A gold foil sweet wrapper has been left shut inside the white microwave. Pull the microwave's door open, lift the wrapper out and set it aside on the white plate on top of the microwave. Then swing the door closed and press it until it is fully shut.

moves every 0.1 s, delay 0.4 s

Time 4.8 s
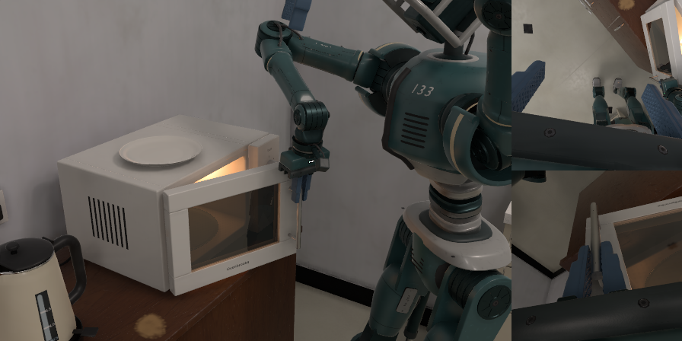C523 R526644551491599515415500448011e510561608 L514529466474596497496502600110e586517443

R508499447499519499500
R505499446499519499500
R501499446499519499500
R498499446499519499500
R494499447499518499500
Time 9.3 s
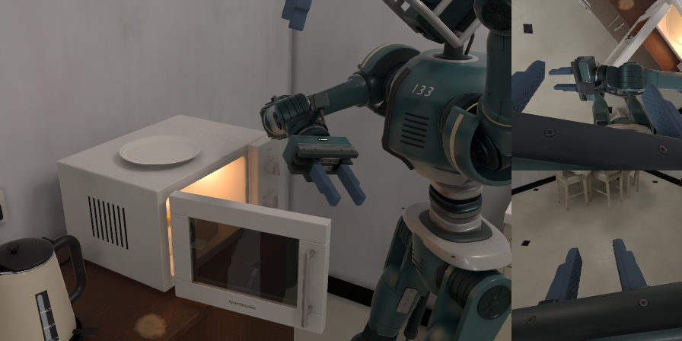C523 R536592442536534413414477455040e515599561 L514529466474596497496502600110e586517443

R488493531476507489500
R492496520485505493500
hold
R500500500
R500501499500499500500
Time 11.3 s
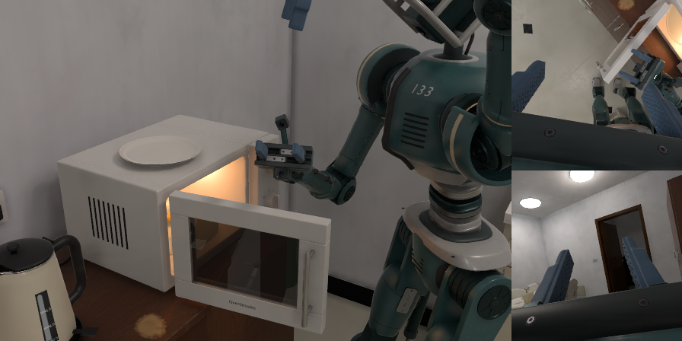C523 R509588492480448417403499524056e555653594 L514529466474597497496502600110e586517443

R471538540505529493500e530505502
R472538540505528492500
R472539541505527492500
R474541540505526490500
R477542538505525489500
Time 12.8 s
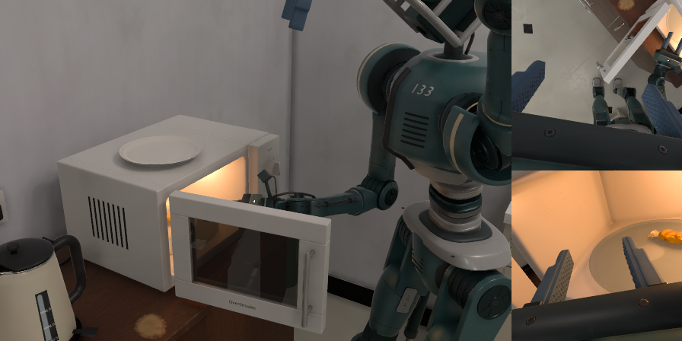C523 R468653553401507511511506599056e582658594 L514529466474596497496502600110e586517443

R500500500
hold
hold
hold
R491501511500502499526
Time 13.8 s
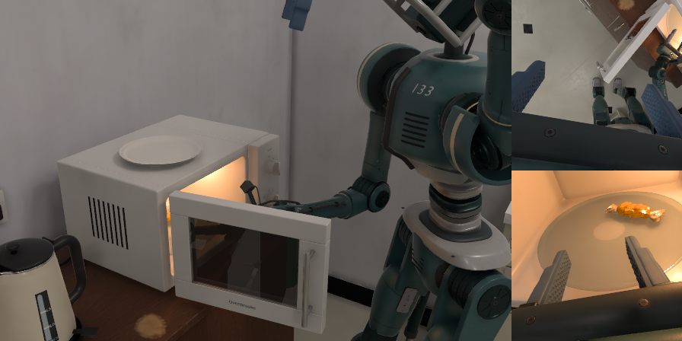C523 R462666565408523531532500595067e576658591 L514529466474596497496502600110e586517443

R471504530499508496500
R476504522499506497500
R486503512
hold
hold
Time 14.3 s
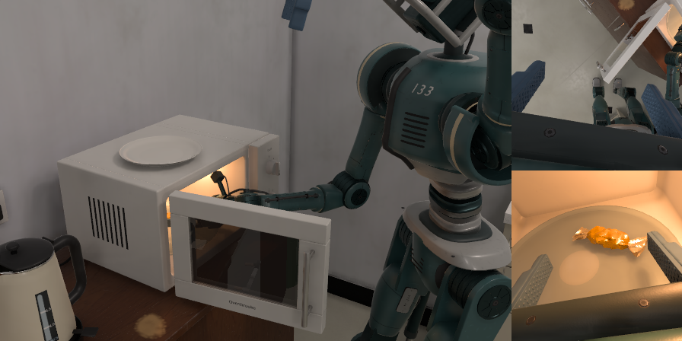C523 R446668584416531544547500588110e563655591 L514529466474596497496502600110e586517443

hold
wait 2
R504504505498503497484
R507509510496505493472
R505511511495506493500
R500510511496506494500
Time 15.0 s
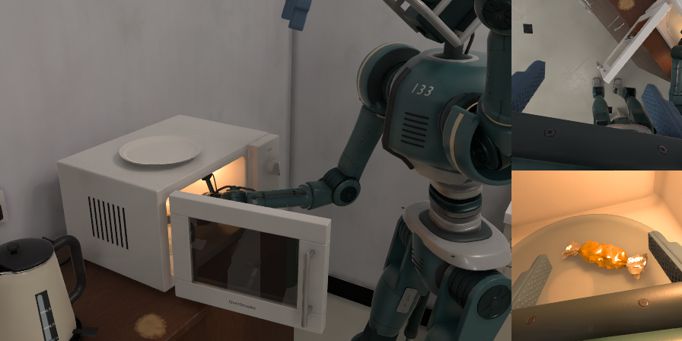C523 R441669589418533547550500587109e556653591 L514529466474596497496502600110e586517443

R495506509
R491502508
R489501508
R488500507
R490500505
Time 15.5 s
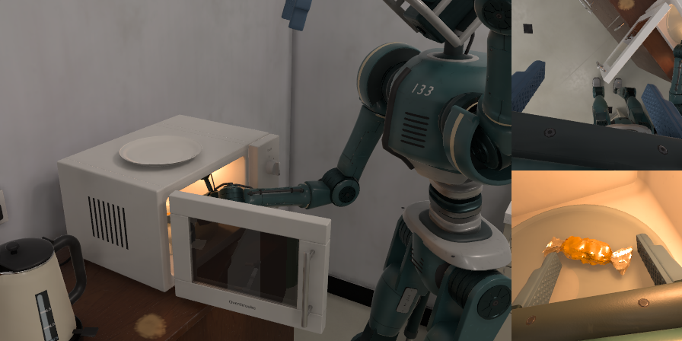C523 R442673594427544551557500582081e554652590 L514529466474596497496502600110e586517443

R493500503
hold
R499500501
hold
hold
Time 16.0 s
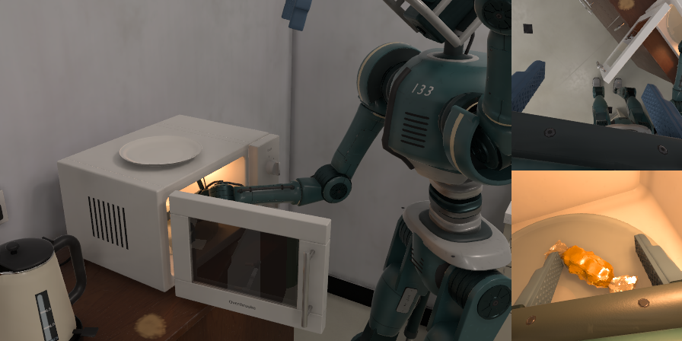C523 R437673597427544552558500582081e550651591 L514529466474596497496502600110e586517443

R500500496500498500484
R499501492500495500468
R499501492500494500500
R499501494500495500460
R499501496500497500460
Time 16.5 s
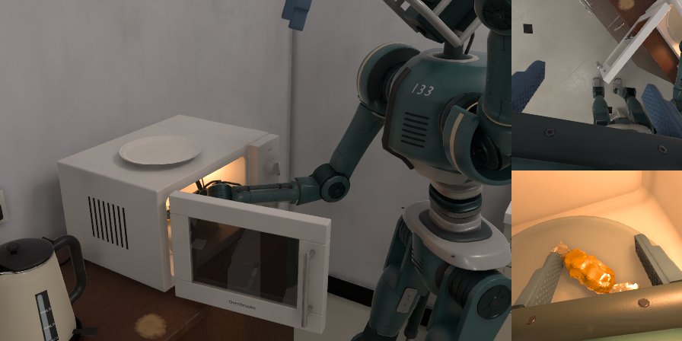C523 R436674597427544551557500582081e549650591 L514529466474596497496502600110e586517443

R499500497
R500501499
R500501500499500499500
hold
R500500500501500501500
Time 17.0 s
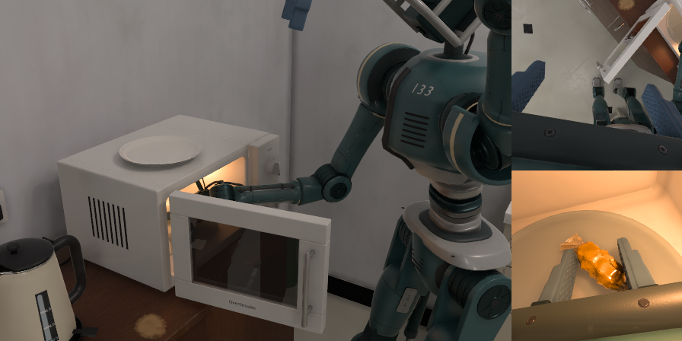C523 R435674594423544546551500586041e550651592 L514529466474596497496502600110e586517443

R499497501503500503500
R500493500503500505500
R504491498503500507500
R508491495504500507500
R506494496
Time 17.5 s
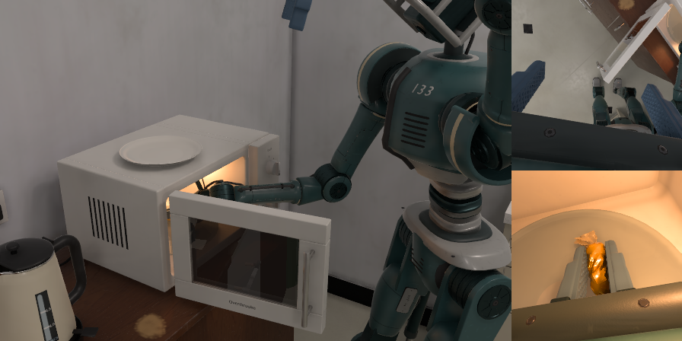C523 R435674594422544545551500586020e550651592 L514529466474596497496502600110e586517443

hold
hold
hold
R511499493
R523499486500501500497
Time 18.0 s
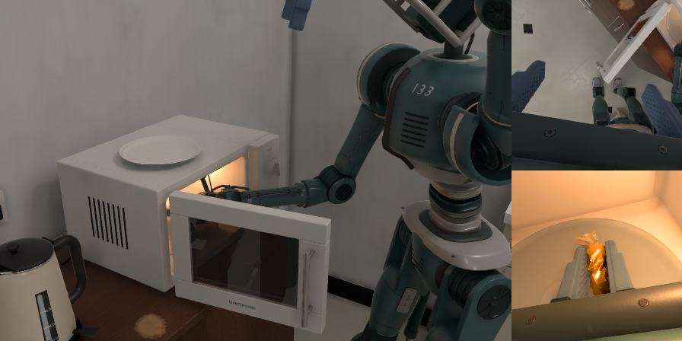C523 R438670592419534548551500586020e553652593 L514529466474596497496502600110e586517443

R532499480500501500496e526509489 L501500500
R537498476500502500500
R538497475
R523498485
R507499495
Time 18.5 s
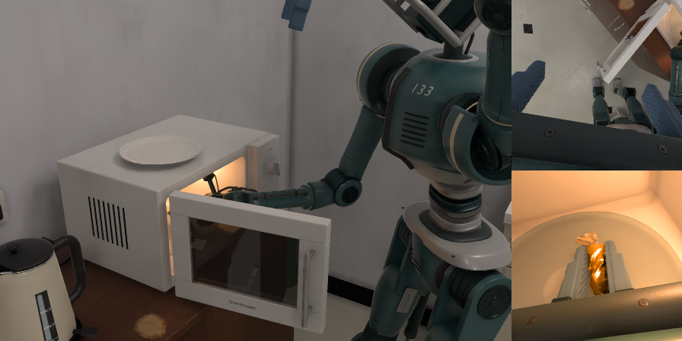C523 R446670587419534548551500586017e560655590 L514529466474597497496502600110e586517443

hold
R500500500 L500500500500500500460
R508500495 L500500500500500500460
R517498489500501500500e509502499 L500501500500500500460
R526492481e511502501 L499508501500501500460
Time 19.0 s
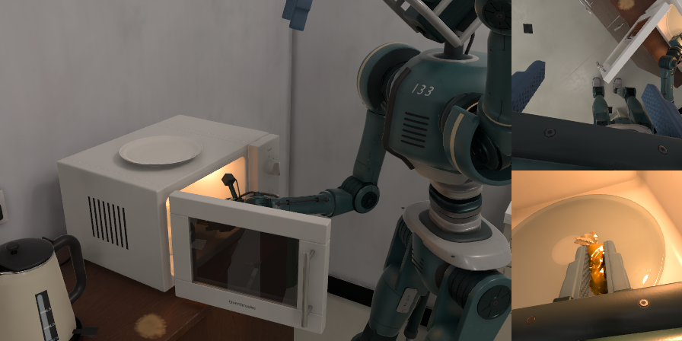C523 R456669580420534549552500585017e568657587 L514529466474597497496502600110e586517443

R533486475499501499500e508502506 L499518503500502499460
R535478471e504501506 L499527504500503498460
R533472470499500498500e497500504 L498532506500504498460
R530466469499499498500e491498500 L497536507500505498460
R527462470499498498500e485497496 L497539507500505498460e492516483
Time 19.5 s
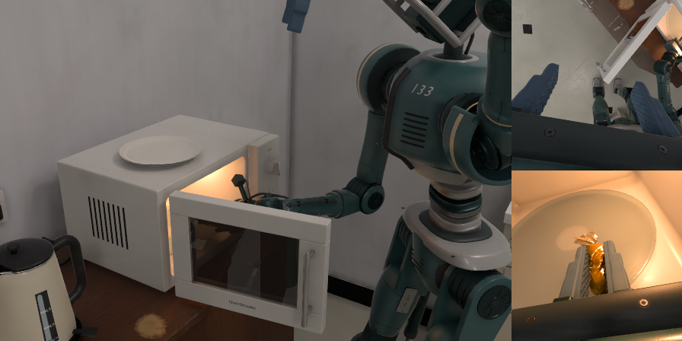C523 R465667574420534550553500585017e572657587 L513532466474597497497502600078e586518442

R523459472499498497500e483496488 L497540507500505498460
R517456475498499497500e479494482 L496540506501505498500
R510452480498499497500 L497539506501505498500
R503449486498498496500e472487474 L497539507500505497500
R495449490498498496500e466483474 L497540507500505497500
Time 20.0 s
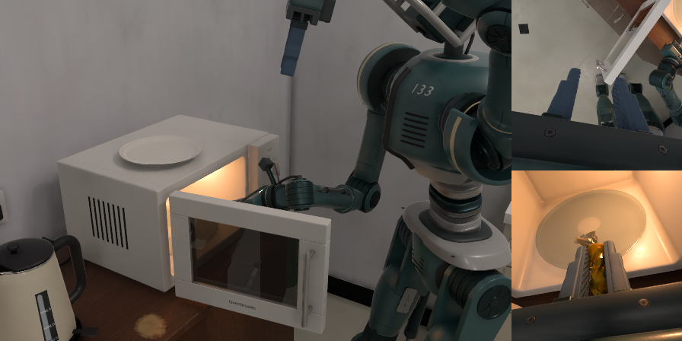C523 R482650558421538547551500586017e569657588 L512551470477597499505502600033e585523435

R488451494497499496500e469480470 L497540507500505498500
R480459500497500496500e474479471 L497539507500505498500
R473466505498501496500 L497539507500505498500
R463478512498503496500 L497539507500505498500
R456486518498504496500 L497539507500505498500
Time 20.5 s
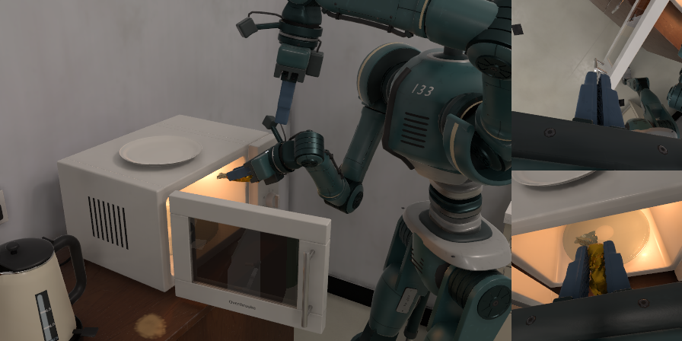C523 R484624550422545544549500587017e556651576 L510572473482598501514502599003e581530430

R452493522498504497500 L497539507501505498500e487510499
R451496524498503498500 L497539507501505498500e487509501
R452500526498502499500 L497537507500505498500
R455502526499501499500 L497535507500505498500
R462503524 L497530505500504498500
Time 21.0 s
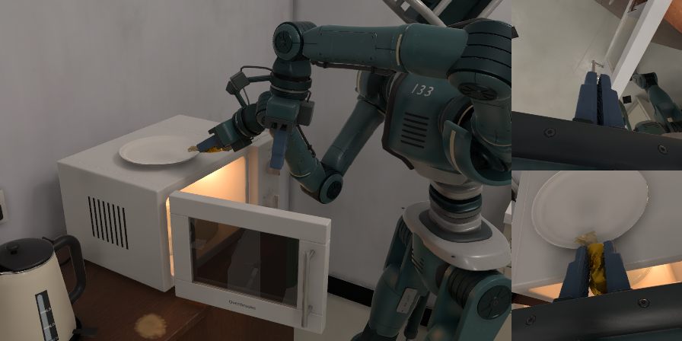C523 R466609555428553545553499585017e540639566 L508594477486599502524501597003e574536428

R468504521 L498526504500503499500
R480504513 L499515503500502500500
R493501506 L500506501
R500500501
hold
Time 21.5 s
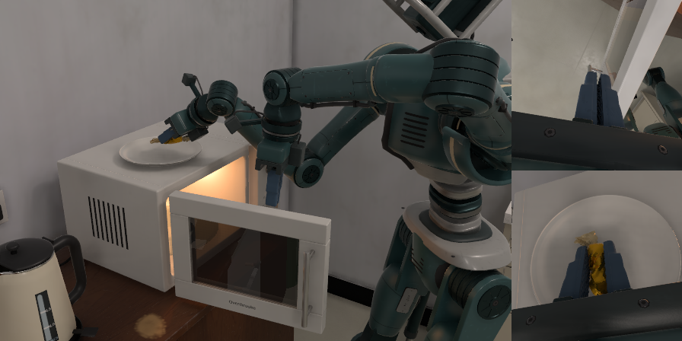C523 R443609569431556546556500583017e528631571 L506613480490599503532500595003e567542429

hold
hold
R500507500 L500499500
R501514499
R501517499
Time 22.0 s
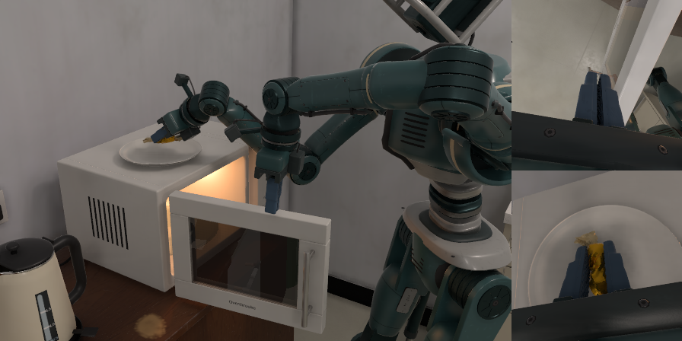C523 R439610571431556546555500583017e527630573 L506616481490599503533500594003e565544429

R501515500500501500529
R501510500
R500504500500500500500
hold
R500500500
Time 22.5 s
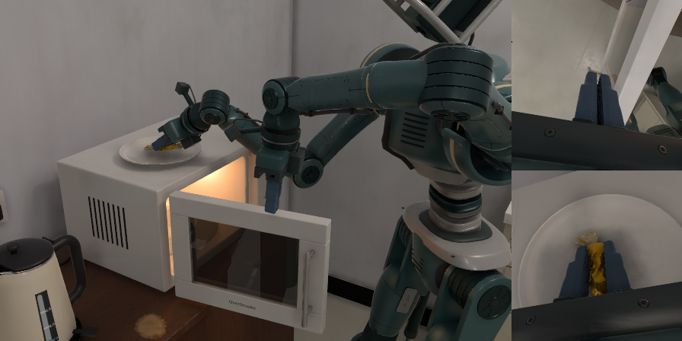C523 R439615571431556546556500583017e529632574 L506615481490599503533500594003e565544429

hold
hold
hold
R509490497 L500507501
R518480495501500501506 L501515502e496502502
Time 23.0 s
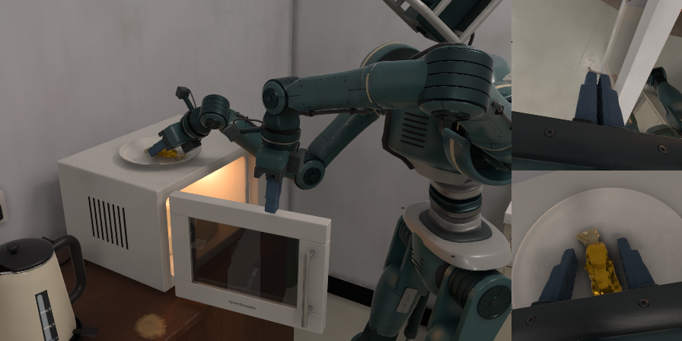C523 R439617571431556547556500583046e530633574 L506615481490599503533500594003e565544429

R527478500502500503500 L502520502500501499500
R533482511503500505512e513514505 L501521502
R537487524505499507500 L501522503500501500500e492513498
R539492535506500508504 L501521503500501500500e492513499
R537494543506500509500 L501518503e494508501
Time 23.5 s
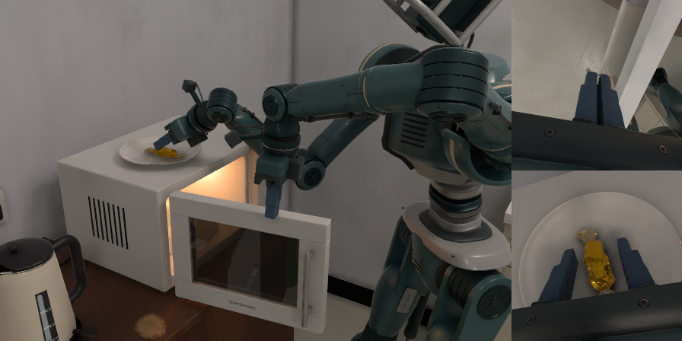C523 R445611569430554547556500583050e530633573 L506620481490599503533500594003e564544429

R532492548506500508500 L502514505
R526489553505501507500 L506508515500501500500
R521486555504501505504 L511503526500502501500
R516484556503501504500 L515500537501504502500
R512483553502501504500 L517500546502506503500
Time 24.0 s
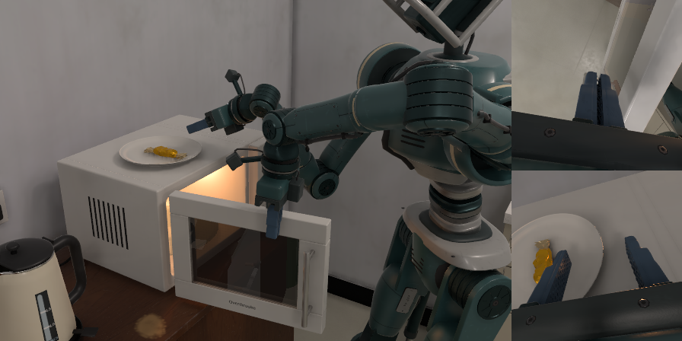C523 R465606585423539550554500584062e540645584 L507631483491600503535500594003e560549429

R510485546502501503500 L514500549502506504500e483490527
R508488536502501502500 L509500549502506505500e482490532
R504493520 L504500550502505505500e481494535
L501500551503505505500e481498536
L495500551503504505500e482499538
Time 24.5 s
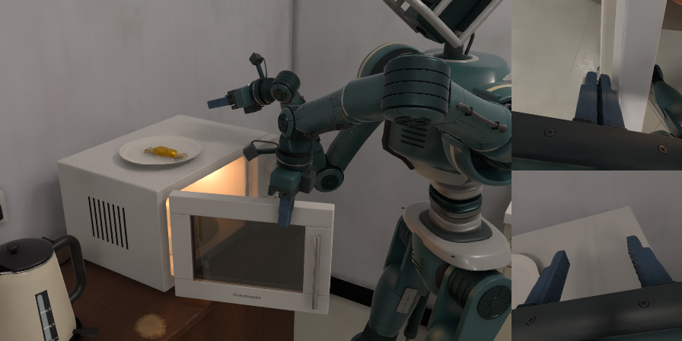C523 R474598614420530553555500583066e547649604 L513632501488599506541500591003e554548436

R500500500 L490500550504503506500e484501538
L486500550504503506500e485506538
L481500548504503506500e487507537
L477500546504502506500e489508536
L474500544504502506500e491510534
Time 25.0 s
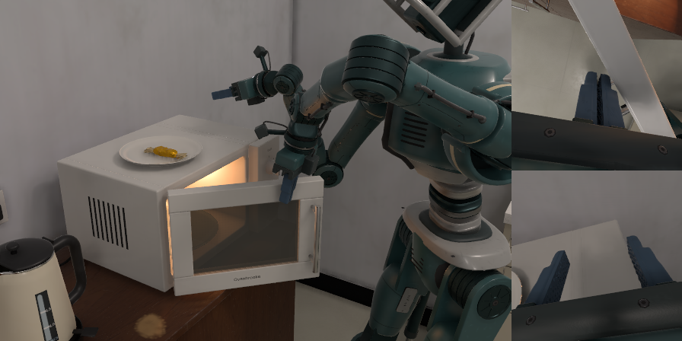C523 R476595621420528554556500583066e549648609 L514632529479597511549500587002e544545456

L474500538504501506500
L476500529503500505500
L479499521503500505500
L483499516502500504500
L487500512502500503500
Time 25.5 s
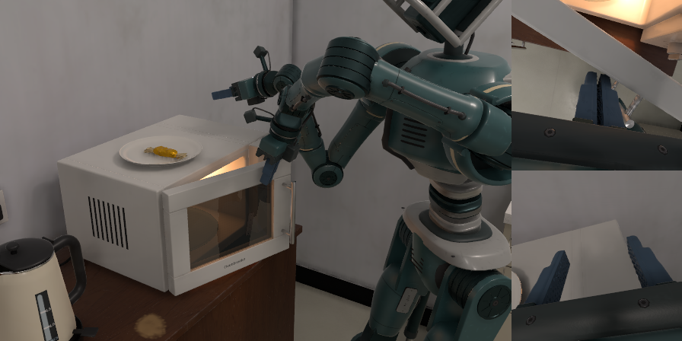C523 R476596621420528554556500583066e548648609 L502632554469593519553500585003e538549476

L489500510502500502500
L490500507501500502500
L491500506501500502500
L493500505
L493500505501500501500
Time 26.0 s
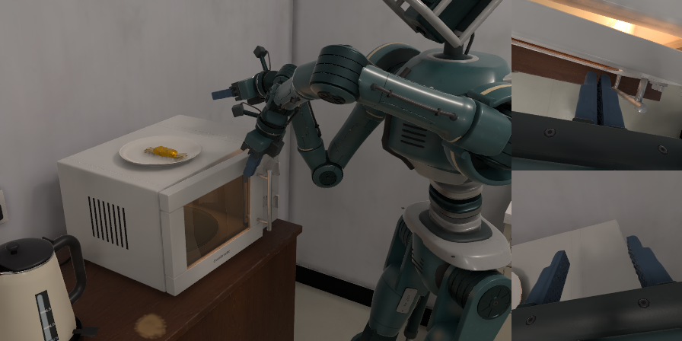C523 R476595621420528554556500583066e548648609 L492632564463590523552500585003e535554486

L491500506
L491500507
L491500506
L494501504
hold
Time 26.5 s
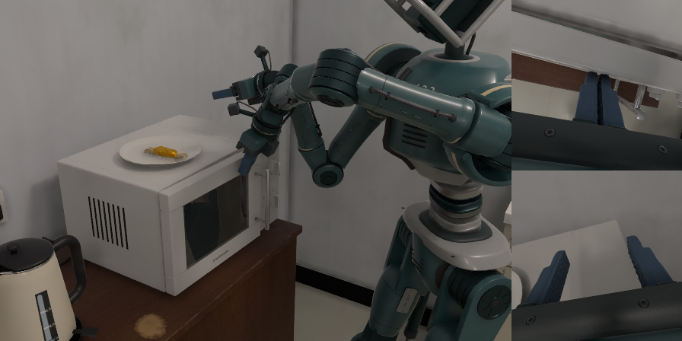C523 R476595621420528554556500583066e548648609 L490632566462589523552500585002e535556488

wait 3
R498502501
R498502502
R498502502
hold
hold
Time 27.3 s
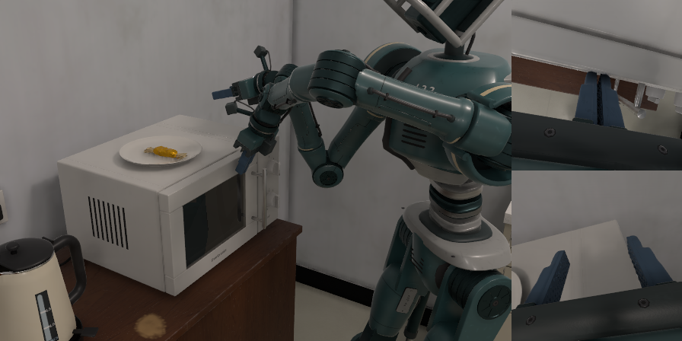C523 R476595621420528554556500583066e548648609 L489631567461589524552500585002e535556488

hold
L503498496500500501513
L509493490500500501534
L515486483500500500500
L518480479500500500540
L517474477500500500532
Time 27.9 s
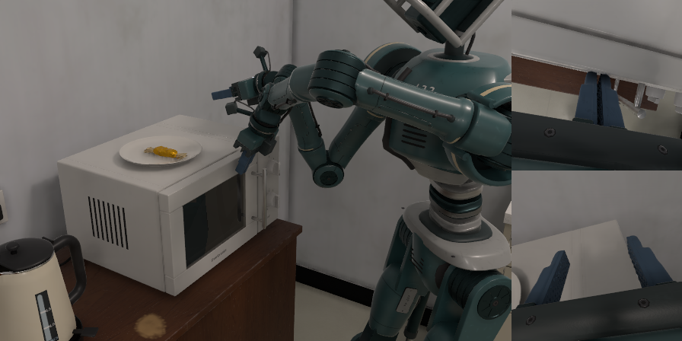C523 R476596621420528554556500583066e549648610 L489631567461589524552500585002e535556488

L515471477500500499540
L512469477500500499532e514478474
L510469478
L509473482
L507479486
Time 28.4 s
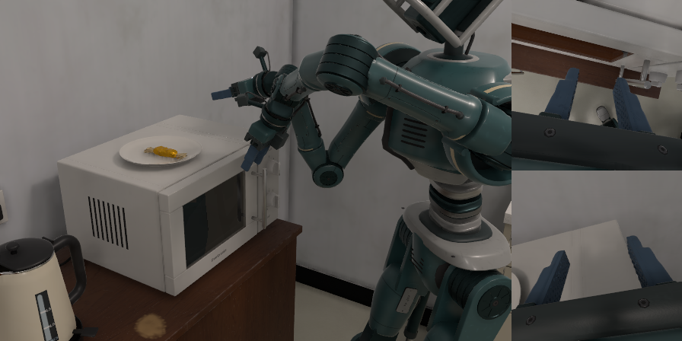C523 R476596621420528554556500583066e549648610 L496621557460589524553500585049e540545475

L504488492
L501496497
hold
hold
hold
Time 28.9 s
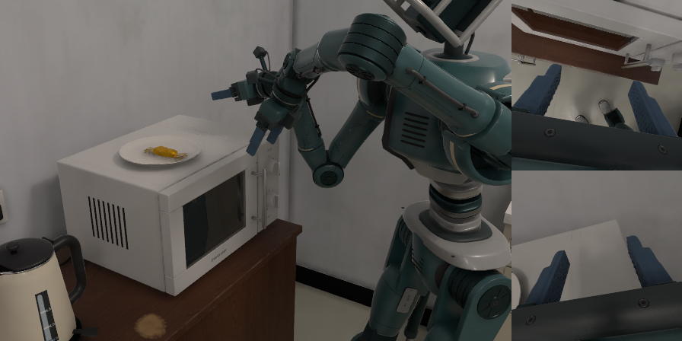C523 R476596621420528554556500583066e549648610 L501608548461589524553500585077e545538466

hold
hold
hold
hold
hold
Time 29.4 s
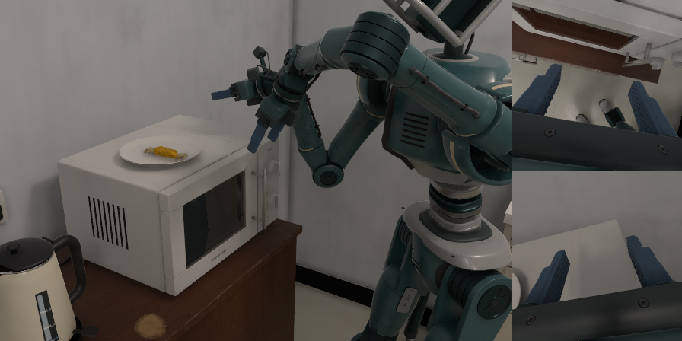C523 R476596621420528554556500583066e549648610 L501607547461589524553500585077e546538465

hold
hold
hold
hold
hold
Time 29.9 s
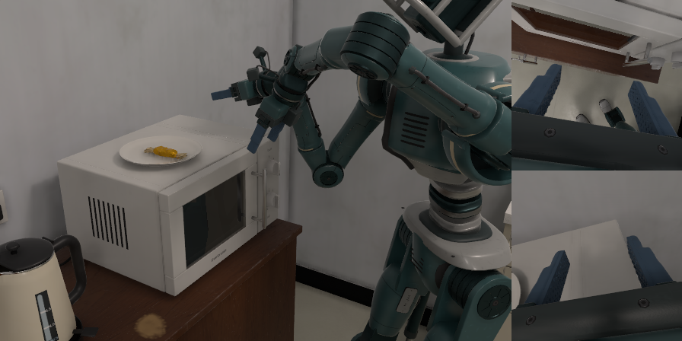C523 R476596621420528554556500583066e549648610 L501607547461589524553500585077e546538465

done
